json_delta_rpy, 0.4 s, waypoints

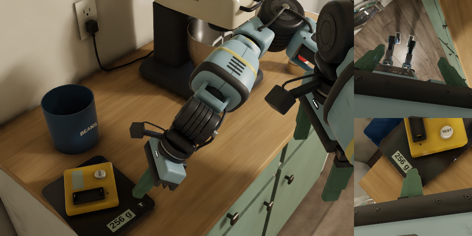R 626 -231 67, 57 9 -82, 16 -99 0, 0. L 359 -71 303, 0 0 -100, 0 -100 0, 110. Camera 595 307 723, -7 -76 -65, -100 9 0

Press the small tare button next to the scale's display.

{"right": {"position": {"x": -1.9, "y": -0.1, "z": -21.2}, "rotation": {"roll": 0.0, "pitch": 0.2, "yaw": 0.1}}, "left": {"position": {"x": 0.3, "y": 0.0, "z": 0.0}}}
